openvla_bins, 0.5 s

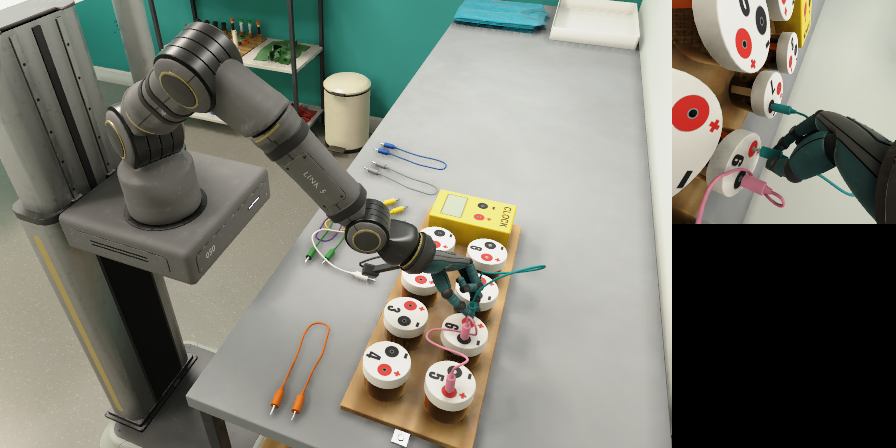R 213 130 821, 47 88 -3, 79 -40 46, 2, tips 15 29 104, 17 48 105, 5 38 53. Base. Camera 730, -1 -78 -63

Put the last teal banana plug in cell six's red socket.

128 135 133 128 128 128 0 128 128 128 129 127 127 128 128 128 128 128 128
